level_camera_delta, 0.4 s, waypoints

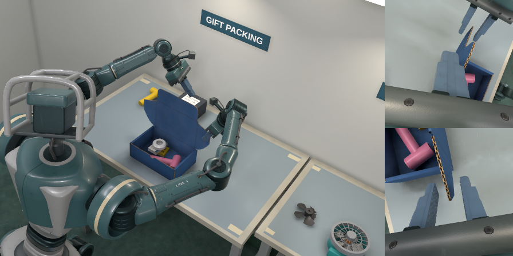R 162 1134 1286, -38 89 27, 59 1 81, 30. L 84 998 1375, 58 78 -23, -36 0 -93, 0. Base. Camera 1312, 6 65 76, 100 -9 0

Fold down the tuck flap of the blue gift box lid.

R500500500500500500470 B500500500
